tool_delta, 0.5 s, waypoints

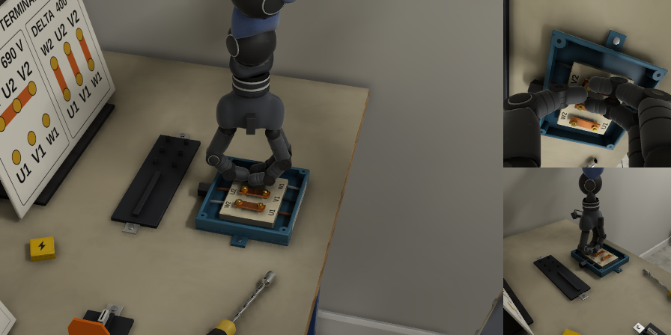R 12 888 1138, 0 100 -4, 100 0 1, 0, tips 0 -11 159, 15 11 160, -15 7 159. Base. Camera 1718, 1 60 80, 100 -2 0

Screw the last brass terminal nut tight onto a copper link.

R503493500504500613500t500503498i500496498m500500500 B500500500
